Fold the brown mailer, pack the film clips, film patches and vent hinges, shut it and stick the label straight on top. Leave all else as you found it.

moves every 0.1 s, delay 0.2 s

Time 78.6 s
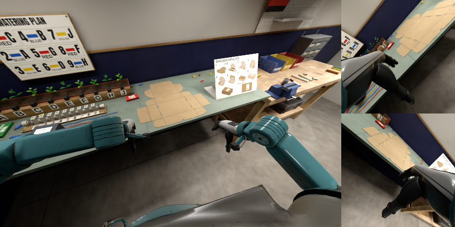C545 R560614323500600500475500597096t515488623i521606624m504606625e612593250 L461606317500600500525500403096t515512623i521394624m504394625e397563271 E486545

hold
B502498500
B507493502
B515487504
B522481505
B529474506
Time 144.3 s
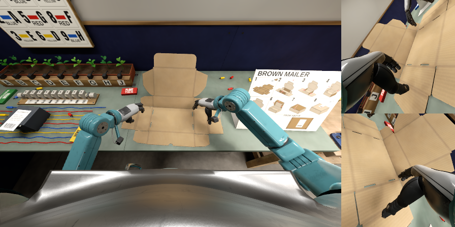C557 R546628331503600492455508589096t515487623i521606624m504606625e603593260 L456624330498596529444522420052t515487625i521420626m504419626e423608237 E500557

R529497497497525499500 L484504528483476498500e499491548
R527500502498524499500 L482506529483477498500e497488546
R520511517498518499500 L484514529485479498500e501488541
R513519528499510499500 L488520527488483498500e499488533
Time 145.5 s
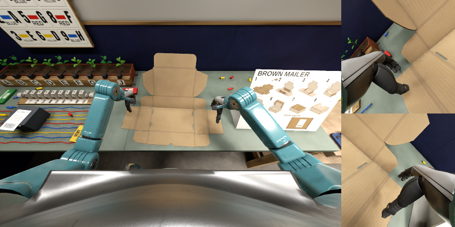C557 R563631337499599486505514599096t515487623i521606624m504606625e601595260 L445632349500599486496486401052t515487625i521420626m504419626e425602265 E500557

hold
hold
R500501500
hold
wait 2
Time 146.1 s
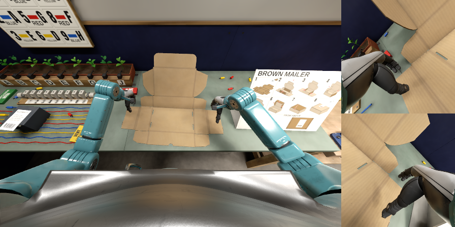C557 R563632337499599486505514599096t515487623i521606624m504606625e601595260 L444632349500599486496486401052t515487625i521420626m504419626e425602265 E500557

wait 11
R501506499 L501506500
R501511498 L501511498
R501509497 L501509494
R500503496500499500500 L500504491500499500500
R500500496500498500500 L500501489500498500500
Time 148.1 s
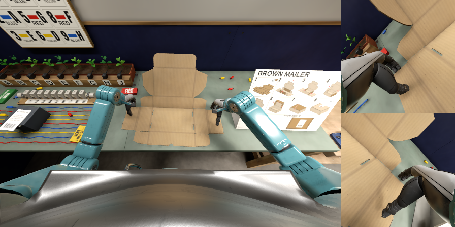C557 R563635335500599486502514599096t515487623i521606624m504606625e602595257 L445635344500599486498486401052t515487625i521420626m504419626e425605259 E500557

R501500496500499500500 L499501490
R500500498500499500500 L500500493
Lm500501499
L500501500
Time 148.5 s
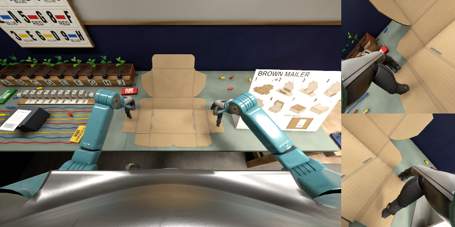C557 R564635334500599486501514599096t515487623i521606624m504606625e603595256 L445635340500599487500487401052t515487625i521420626m504419626e425606256 E500557

hold
L500500500
hold
L500500499m500500501
R500500499m500501501
L500500499
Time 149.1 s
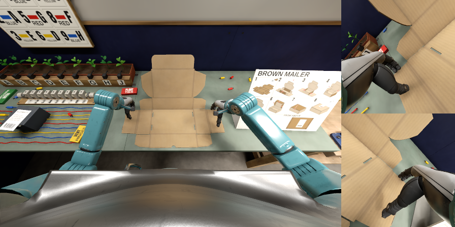C557 R564635334500599486500514599096t515487623i521606624m504606625e603595256 L445635339500599486500486401052t515487625i521420626m504420625e425606256 E500557

hold
L500500500
Lm500501499
hold
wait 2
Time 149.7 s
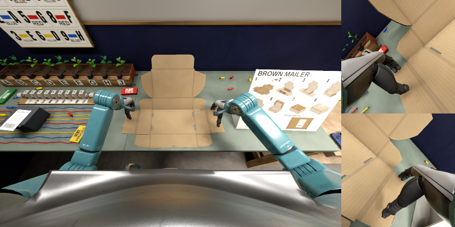C557 R564635333500599486500514599096t515487623i521606624m504607625e604595256 L445635339500599486500486401052t515487625i521420626m504420625e425606256 E500557

Rm500499499
hold
hold
hold
hold
hold
Rm500499501
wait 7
Rm501500500
hold
hold
hold
R500501503500499500500 L500500501500499500500
R500501506 L500500502
R500502506500499500500m500501500 L500502502500499500500
R500503505 L500503501
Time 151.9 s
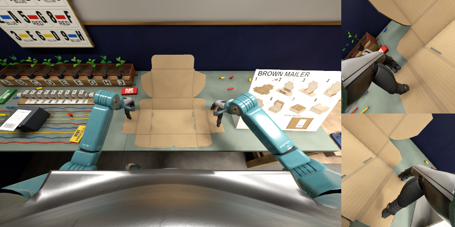C557 R564635334500599486499514599096t515487623i521606624m505605625e603595257 L445635339500599486501486401052t515487625i521420626m504420625e425606256 E500557

L500502500
hold
hold
Rm499502499
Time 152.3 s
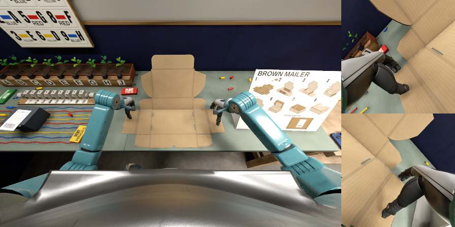C557 R564635336500599487499513599096t515487623i521606624m504605625e603595257 L445636340501599487501487401052t515487625i521420626m504420625e425606256 E500557

hold
Rm499503499
Rm499502500 B494500500
B482500500
Rm500501501 B473500500
Lm500500501 B474500500
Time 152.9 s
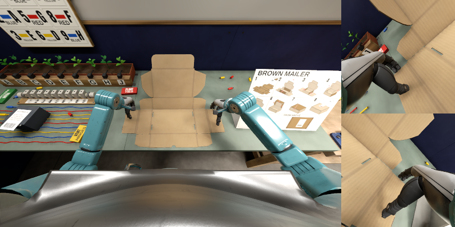C557 R564635336500599487499513599096t515487623i521607624m503610624e603595256 L445636340501599487501487401053t515487625i521418626m504420625e425606255 E500557

Rm500497501 B486500500
Ri500499501m500497501
hold
hold
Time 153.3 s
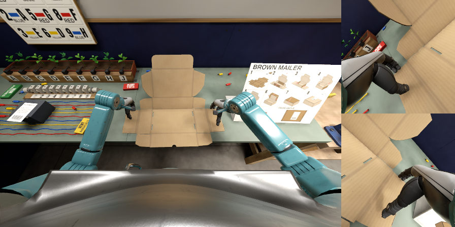C557 R564635336500599487499513599096t515487623i521606624m504608625e603595258 L445636340501599487501487401052t515487625i521419626m504420626e425606257 E500557

Rm501503500 Lm500498500
Li500498500
Rm500502500
hold
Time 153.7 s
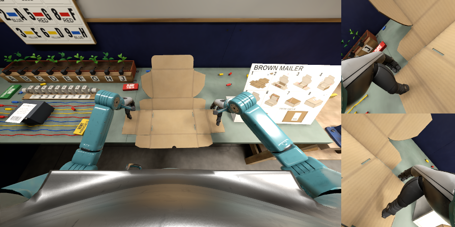C557 R564635336500599487499513599096t515487623i521605624m504605626e603595257 L445636340501599487501487401052t515486625i521420626m504420626e425606256 E500557

Rm500503499
Li500498500
Rm500503499
R496493496500500500500 L503494496501503499500
R487478485 L508481488504508498500
R477472480501495500500m500500501 L513475477507514496500
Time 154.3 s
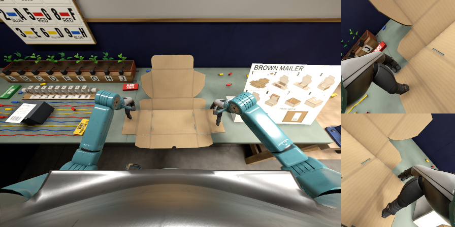C557 R564635336500599486499514599096t515488623i521605624m504606625e603595257 L445636340501599487501487401052t515486625i521420625m504419625e425606255 E500557

R469482482501485500500m500499500 L519483466509520495500i500501500
R466494490502476501500 L523493460511523494500
R467500499502472502500m500499500 L524498458511524493500
R470502504502470502500 L524498457511525493500
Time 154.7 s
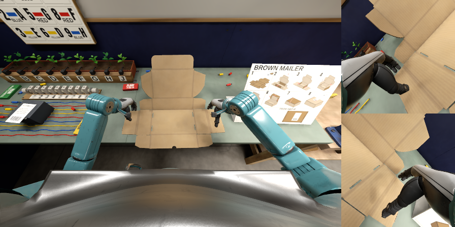C557 R553627329502599489485512598096t515488623i521605624m504607625e603595258 L452628329504600497478498403052t515486625i521419625m504419625e419607242 E500557

R471503506502469501500 L523498457511525493500
R471503506503469501500 L524500459512525493500
R471502506503470502500 L525502462513524495500
R471502506503470502500 L525505465514524498500
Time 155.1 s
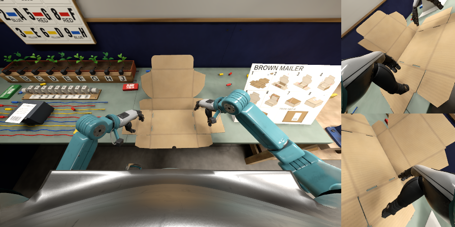C557 R540628330505600493444508582096t515488623i521605624m504607625e601593264 L462627311515598511446517418052t515486625i521420625m504419625e409602224 E500557

R471503506503470502500 L526507468515523500500e482485482
R472503506503469502500 L526509470515523500500e484487489
R472502506503469502500 L526509471516523500500e483488497
R473506506503471501500 L526509471516522501500e481488504
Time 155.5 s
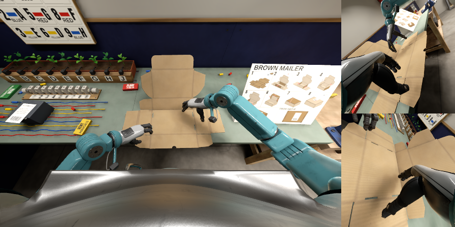C557 R528629333504600500413504550096t515488623i521605624m504606625e596591273 L473629297523594525422533447052t515486625i521420625m504419625e401596215 E500557

R475514505503474501500 L526509471516522501500e483490511
R481516504502480501500 L521508477513519501500
R491510502501490501500 L510505488
L503501497502503500500
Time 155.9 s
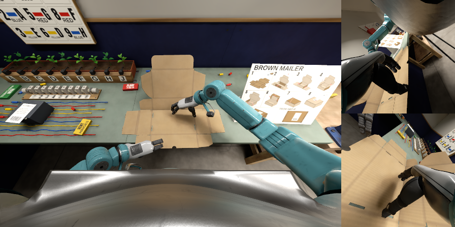C557 R517633335501600504401501511096t515488623i521605624m504606625e587589281 L485633286531587538410540483052t515486625i521420625m504419625e395592218 E500557

hold
hold
hold
hold
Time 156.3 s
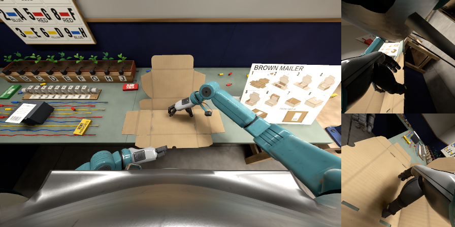C557 R515634335500600505400500506096t515488623i521605624m504606625e587589282 L486633284533586539409540489052t515486625i521420625m504419625e394592219 E500557

R500500501 L500500501
hold
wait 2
R500505499 L500507500507500500500
R500511499 L499515499513500500500
